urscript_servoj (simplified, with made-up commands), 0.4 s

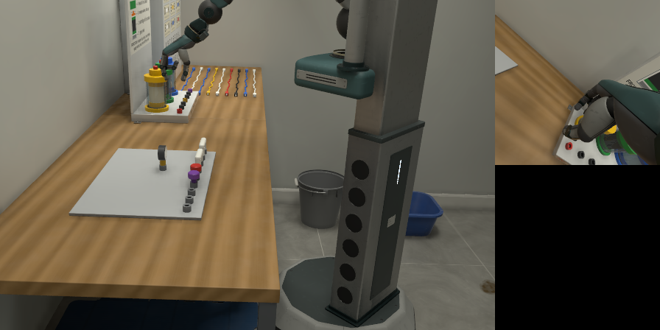R joints -41 31 112 1 0, 474 385 177, 0 0 -100, 75 67 0, 24, tips 15 20 124, 15 74 125, 7 44 74. Torso joints 727. Base. Camera -828 1379 518, 65 -67 -37, -71 -70 3
servoj([-0.7224, 0.5370, 1.9465, 0.0120, -0.0076])
rq_move(192)
set_thumb([0.015, 0.020, 0.124])
set_index([0.015, 0.074, 0.125])
set_middle([0.007, 0.044, 0.074])
set_torso([0.727])
set_base([0.000, 0.000, 0.0000])

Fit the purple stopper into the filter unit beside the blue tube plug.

servoj([-0.9415, 0.5547, 2.0065, -0.0632, 0.0027])
set_thumb([0.015, 0.021, 0.124])
set_base([0.000, 0.000, -0.0001])
